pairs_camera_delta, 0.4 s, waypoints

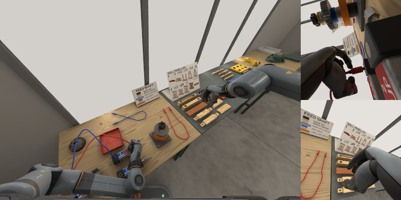R 308 13 544, 0 70 71, 0 -71 70, 27, tips 17 25 124, 25 68 124, 6 69 125, -15 69 121. L -132 288 647, -69 -17 71, -60 69 -41, 9, tips 17 -28 108, 26 -64 108, 6 -44 74, -13 -40 66. Base. Camera 749, 0 -70 -71

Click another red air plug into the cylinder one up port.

R: position x=+0 y=+0 z=+0 rotation rx=+0.0 ry=-0.2 rz=+0.2 thumb thumb_x=+0 thumb_y=+0 thumb_z=-1 index index_x=+0 index_y=+0 index_z=+0 middle middle_x=+0 middle_y=+0 middle_z=-1 ring ring_x=+0 ring_y=+0 ring_z=+0 | L: position x=-1 y=-2 z=+1 grip=-7 thumb thumb_x=+1 thumb_y=-4 thumb_z=-1 index index_x=-1 index_y=+5 index_z=+1 middle middle_x=+0 middle_y=+0 middle_z=+1 ring ring_x=+0 ring_y=+0 ring_z=+1 | base forward=+0 left=+0 turn_left=+0.0
